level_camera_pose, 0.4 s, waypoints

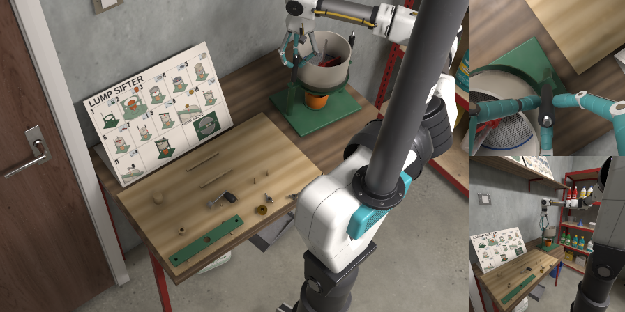R 191 1288 1289, 0 100 1, -86 0 51, 16, tips 0 -14 199, 13 7 199, -13 7 199. Base. Camera 1543, 0 81 59, 100 0 0
R548822572500600501414500551016t500500500i500500500m500500500 B500500500

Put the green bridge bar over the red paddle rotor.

R542806563500600501414500551041t500485500i513508500m487508500 B500499500
